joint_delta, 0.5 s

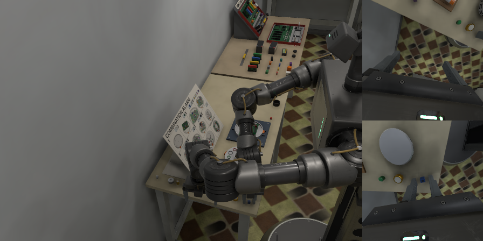R joints 76 -19 -115 84 -68 -11 97, 353 100 18, 0 0 -100, -99 -12 0, 30. L joints 91 22 -114 90 -67 1 68, 544 191 107, 0 1 -100, -100 0 0, 110. Torso joints 803. Base. Camera 346 966 1227, 23 -73 -65, -97 -23 -9

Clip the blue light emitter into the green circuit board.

R503501503504497501503470 B500500500
